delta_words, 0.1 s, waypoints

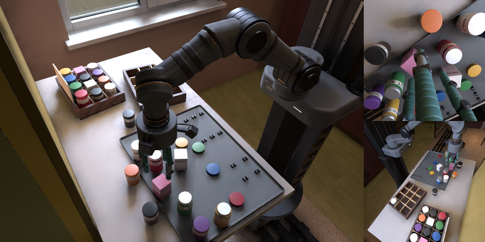R -52 674 471, 1 100 0, -65 0 76, 62. Camera 779, 1 72 70, 100 -2 0

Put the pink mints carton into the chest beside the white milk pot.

R right 1 down 9 near 23 tipleft 1
